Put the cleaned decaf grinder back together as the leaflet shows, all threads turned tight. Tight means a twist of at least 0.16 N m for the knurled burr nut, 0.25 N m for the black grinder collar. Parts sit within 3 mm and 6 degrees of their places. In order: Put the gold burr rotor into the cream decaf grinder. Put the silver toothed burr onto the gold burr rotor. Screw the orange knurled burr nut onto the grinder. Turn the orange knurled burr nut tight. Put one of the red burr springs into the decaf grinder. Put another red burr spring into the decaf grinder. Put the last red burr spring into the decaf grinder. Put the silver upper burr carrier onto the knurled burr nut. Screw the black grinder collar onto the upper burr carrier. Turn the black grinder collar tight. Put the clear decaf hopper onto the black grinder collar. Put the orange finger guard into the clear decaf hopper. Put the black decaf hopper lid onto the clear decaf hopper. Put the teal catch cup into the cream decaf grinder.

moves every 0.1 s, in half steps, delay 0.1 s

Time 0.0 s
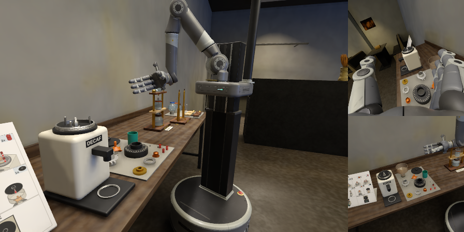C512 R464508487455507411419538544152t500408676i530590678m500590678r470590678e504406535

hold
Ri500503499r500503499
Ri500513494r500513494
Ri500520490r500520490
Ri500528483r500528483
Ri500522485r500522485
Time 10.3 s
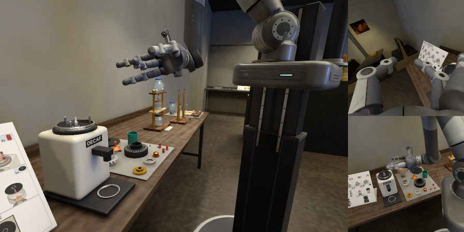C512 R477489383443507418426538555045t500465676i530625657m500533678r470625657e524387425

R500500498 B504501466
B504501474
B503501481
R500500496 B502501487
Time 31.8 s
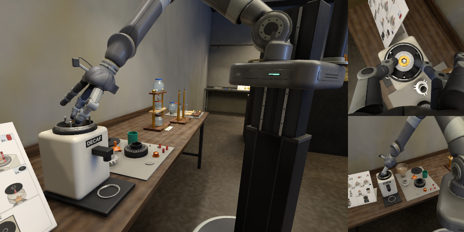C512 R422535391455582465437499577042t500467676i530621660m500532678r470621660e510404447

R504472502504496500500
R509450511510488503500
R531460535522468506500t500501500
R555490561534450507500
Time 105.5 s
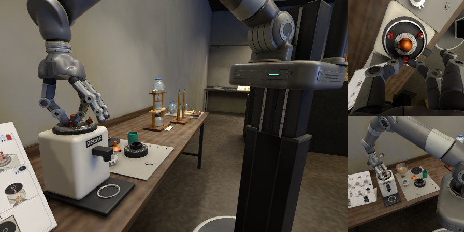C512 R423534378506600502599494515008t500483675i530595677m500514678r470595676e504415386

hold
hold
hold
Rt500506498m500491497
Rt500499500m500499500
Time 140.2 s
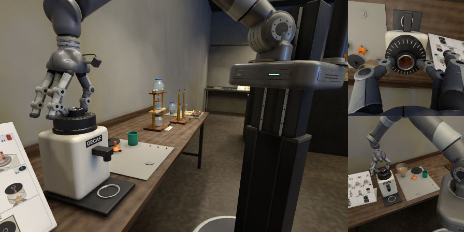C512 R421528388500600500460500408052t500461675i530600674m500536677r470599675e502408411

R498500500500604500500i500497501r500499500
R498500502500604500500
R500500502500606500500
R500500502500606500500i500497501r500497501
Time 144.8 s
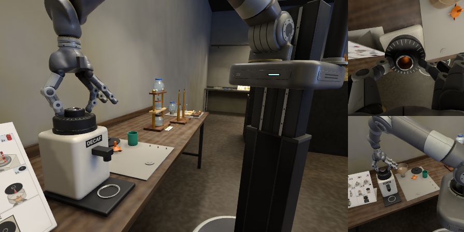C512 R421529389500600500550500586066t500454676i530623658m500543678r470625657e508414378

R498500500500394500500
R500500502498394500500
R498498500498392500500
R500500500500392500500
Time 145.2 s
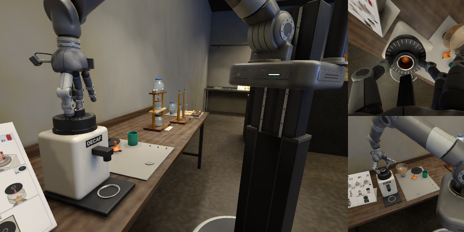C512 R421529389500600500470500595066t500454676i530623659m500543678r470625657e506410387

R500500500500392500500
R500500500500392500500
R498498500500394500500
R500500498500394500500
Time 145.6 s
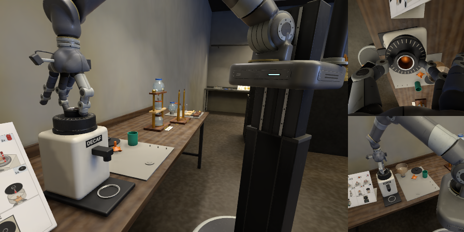C512 R420529389500600500409500542066t500454676i530623659m500543678r470625657e505408394

R500500498500392500500
R500500500500392500500
R500498500500392500500
R502500500500392500500
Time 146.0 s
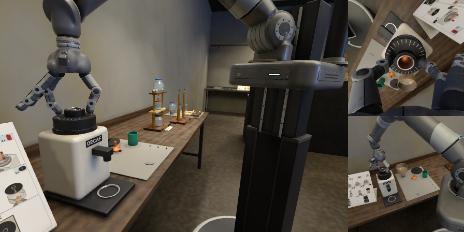C512 R420529388500600500408500461066t500454676i530623659m500543678r470625657e504408402

R502500500500392500500
R500500498500394498500
R500500498500394498500
R500500500500392500500
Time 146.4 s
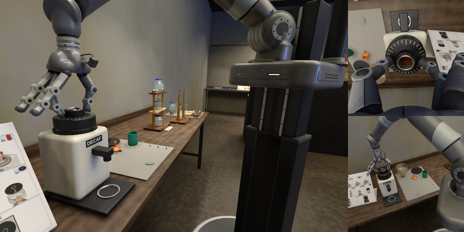C512 R421528388500600500467500406066t500454676i530623659m500543678r470625657e502408409

R502500502500392500500
R502500502500392500500
R502500500500394500500
R502500500500396500500
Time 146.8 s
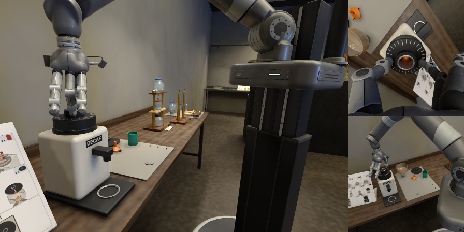C512 R421528388500600500548500412066t500454676i530623659m500543678r470625657e501409416

R502500500500398500500
R500500500500404500500
R500500500500422500500
R500500500500460500500
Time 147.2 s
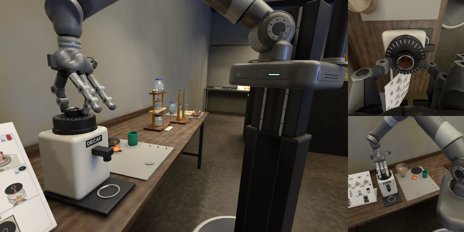C512 R421528388500600500595500469066t500454676i530623659m500543678r470625657e500410422

hold
hold
Rt500502500i500502498m500498500
R500500500500500500500t500510500m500495500
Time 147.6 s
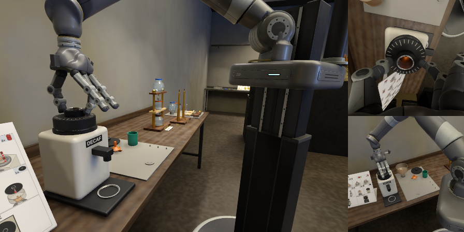C512 R421528388500600500598500479066t500454676i530623659m500543678r470625657e500411423

Rt500510500
Rt500505500m500495500
Rt500498500m500495500
Rt500503499
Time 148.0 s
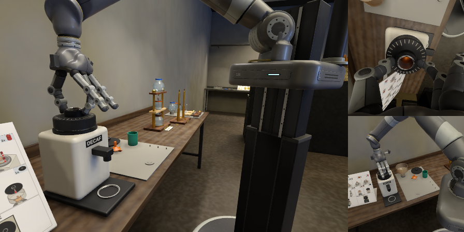C512 R421528388500600500598500479056t500459676i530622659m500539678r470625657e500411423

Rt500515497i500499500m500481496r500495504
Rt500526493i500496503m500468489r500493506
R500500500500502500500t500530491i500493505m500461485r500493506
R502500500500522500500i500494504r500492506
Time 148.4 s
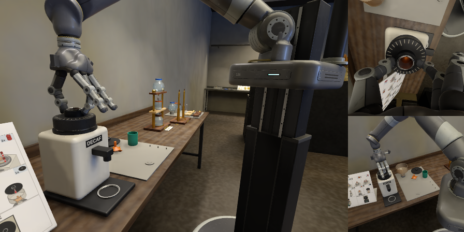C512 R421528388500600500598500479053t500461676i530616665m500536678r470620661e500411423

R502500500500550500500t500529491i500496503m500460485r500492506
R502500498500576500500r500492506
R502500498500594500500i500501499r500492505
R500500498500602500500r500492505
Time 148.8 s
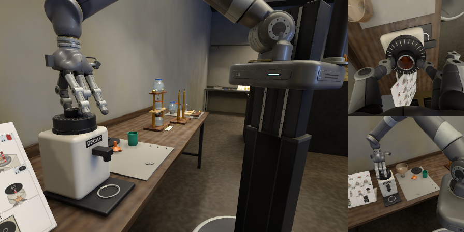C512 R421529388500600500579500439052t500461675i530608670m500536678r470611668e501410420

R500500498500606500500r500492505
R500500498500608500500i500502498r500492505
R500500498500608500500r500492504
R500500498500608500500
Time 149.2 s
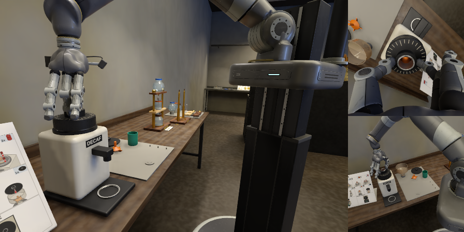C512 R421529388500600500510500401052t500461675i530603673m500536678r470601674e502409414

R500500500500608500500
R498500500500608500500r500497501
R498500500500608500500
R498500500500606500500
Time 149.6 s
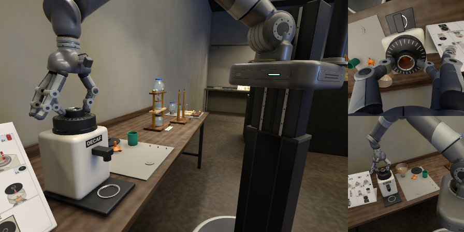C512 R421529388500600500433500425052t500461675i530602674m500536678r470596676e503408407

R498500500500608500500
R498500500500608500500
R500500502500606500500e506500474
R500500502500606500500
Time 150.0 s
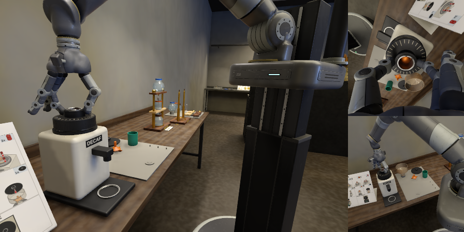C512 R421529388500600500400500498052t500461675i530602674m500536678r470595676e504408400

R500500502500608500500
R500500502502608500500
R500500502500608500500
R500500502500608500500
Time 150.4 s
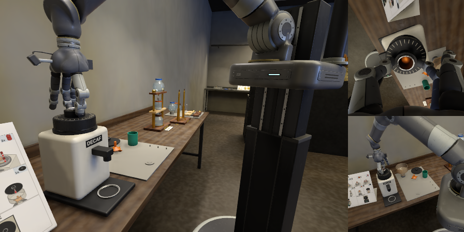C512 R421529388500600500431500573052t500461675i530602674m500536678r470595676e505409393

R500500502500606500500
R502500502500606500500
R502500502500606500500
R502500502500608498500
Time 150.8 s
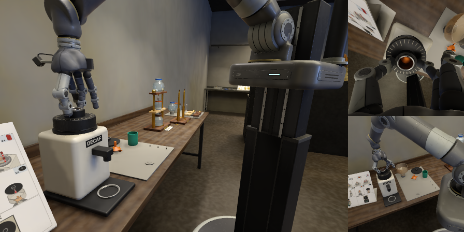C512 R421529388500600500507500600052t500461675i530602674m500536678r470595676e507411385

R502500502500608500500
R502500502500594500500
R502500500500574500500
R502500500500546500500
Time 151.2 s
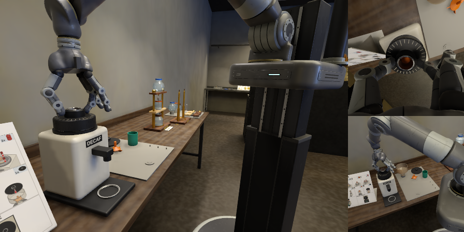C512 R421529388500600500573500568052t500461675i530602674m500536678r470595676e508415377

R502498500500518500500
hold
hold
R502500500500524500500
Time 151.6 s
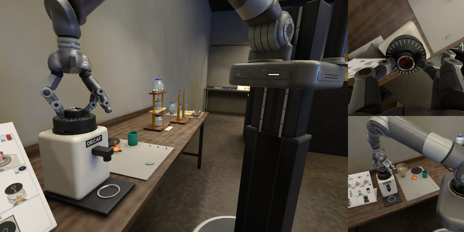C512 R421529388500600500582500557052t500461675i530602674m500536678r470595676e509416375

R502500500500552500500
R504500500500576500500
R504500500500590500500
R502498500500582500500
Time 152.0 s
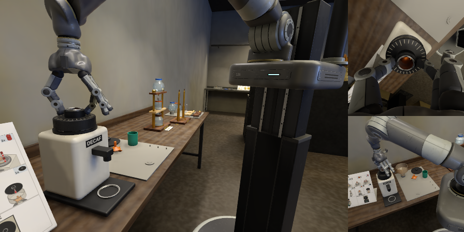C512 R421529388500600500599500516052t500461675i530602674m500536678r470595676e509419371

R502498500500564500500
R502500500500536500500
hold
hold
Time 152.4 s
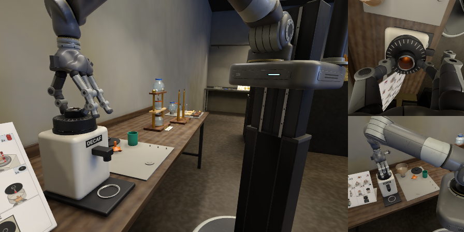C512 R421529388500600500598500478052t500461675i530602674m500536678r470595676e510423367

R502498500t500522494i500505497m500469490
R502496500t500507499i500502499m500489498
Rt500499500i500501500m500501500
R502496500t500498500i500499500m500502500
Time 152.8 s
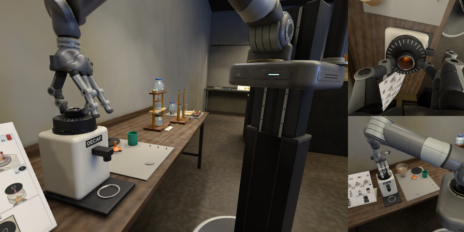C512 R421529388500600500598500479054t500460676i530603674m500537678r470595676e510423367

R502496500t500497500m500503500
R502492500t500497500m500504500
R499476506500496502500t500488500i500512493m500512500r500514493
R496466518501488506500t500479500i500516489m500519500r500520489
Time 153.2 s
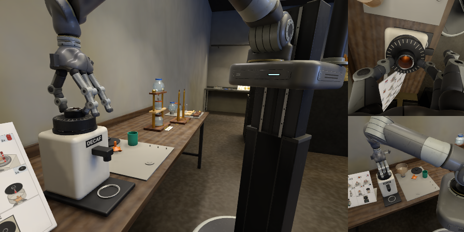C512 R421527388500600500598500478061t500456676i530602674m500541678r470595676e510422367

R486484547507468513500t500475500m500525500r500522486
R478512574512448521500t500471500i500506496m500527500r500515489
R475530588516440523500t500473500i500512490m500527500r500511491
R475534588520440524500t500482500m500521499e493476538
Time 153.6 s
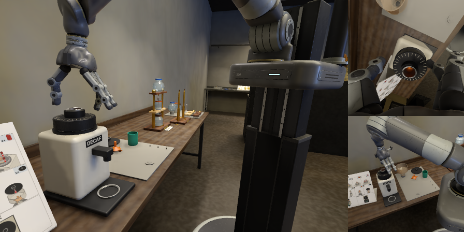C512 R417526401487599504599512507119t500428677i530614666m500570679r470619662e512417370

R475536586524440522500t500490500r500504497e488478543
R475538586528440522500t500493499r500502498
R475540586530442521500t500494499m500501500
R477542584531444519500t500497499i500501499
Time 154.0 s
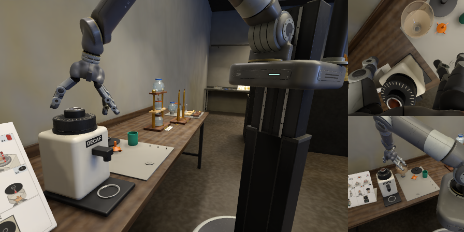C512 R411534420468594512582521554150t500413676i530624658m500586678r470624658e508412380

R480538575531452517500t500499500r500505496
R481534565529458514500r500505496
R483534559529460514500
R480540567533460513500
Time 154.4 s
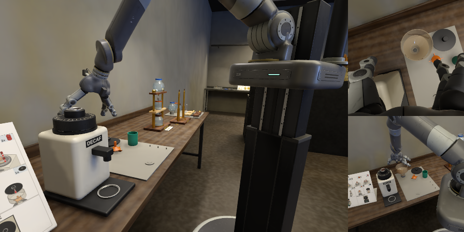C512 R406542436452586518555513583152t500411676i530625657m500587678r470624658e503411397

R478542568535460513500
R482542553521474510500
R487536537508490505500
R492522519
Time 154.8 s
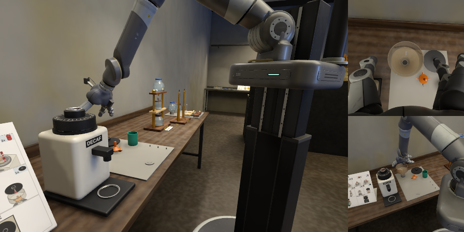C512 R402551449442578522533498594152t500411676i530625657m500586678r470625657e498415419

R498508506
R500500500
hold
hold
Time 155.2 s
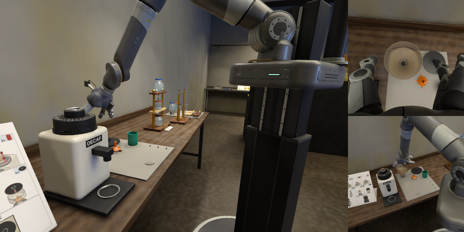C512 R401553451441578522533498594152t500411676i530625657m500586678r470625657e496418422

hold
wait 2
R490514501
R480530504
R482540502
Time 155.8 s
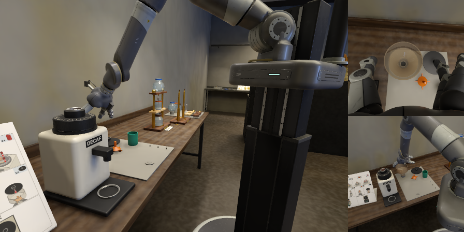C512 R400554451441578522533498594152t500411676i530625657m500586678r470625657e496419423

R488540501
R496536500
R500534500
R500528500
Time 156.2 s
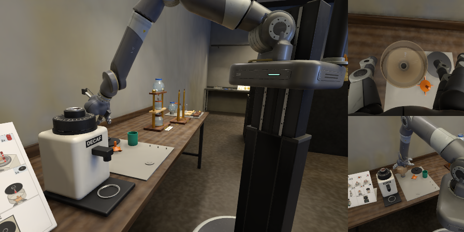C512 R397563451442578522533498594152t500411676i530625657m500586678r470625657e492427423

R502524500
hold
hold
R500500500
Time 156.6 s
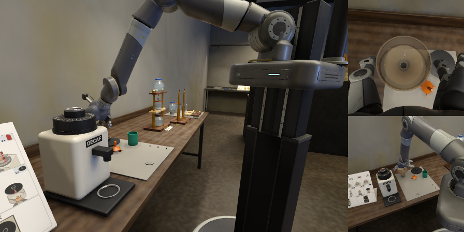C512 R398568451441578522533498594152t500411676i530625657m500586678r470625657e491431425

hold
Rt500504500m500496500
Rt500512500m500488500
Rt500512500m500488500
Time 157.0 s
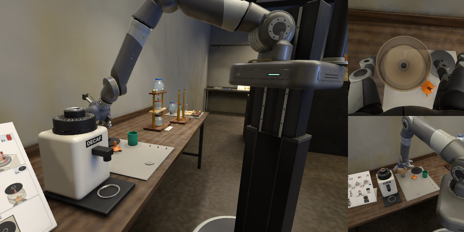C512 R397568451441578522533498594150t500412676i530625657m500585678r470625657e491431425

Rt500510500m500489500
Rt500495500m500496500
Rt500496501m500497501
Rt500503502i500495504m500490502r500497503
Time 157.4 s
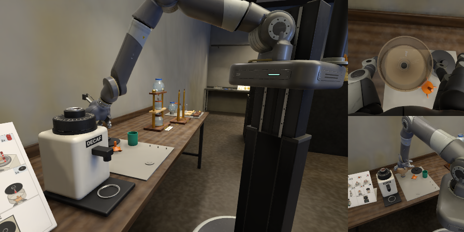C512 R397568451441578522533498594130t500421676i530625657m500574678r470625657e491431425

Rt500513502i500493506m500480502r500493506
Rt500514502i500493506m500479501r500492506
Rt500513502i500492506r500492506
Rt500512502i500492506m500479501r500492506
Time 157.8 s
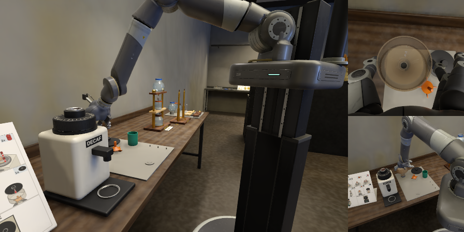C512 R398568451441578522533498594127t500420677i530619662m500571679r470619662e491431425

Ri500492506r500492505
Ri500492505r500492505
R500494500i500492505m500480501r500492505
R500466500i500492505r500492505
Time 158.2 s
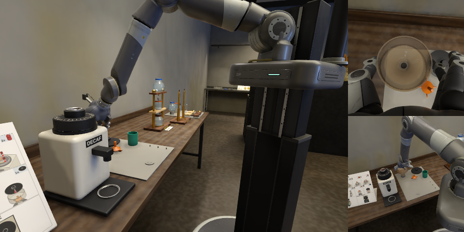C512 R397568451441578522533498594127t500421676i530610669m500571679r470609669e491431425

R500430498500498502500i500492505r500492505
R503402490500494502500i500493504r500492504
R509394483500490500500
R512396473500488498500
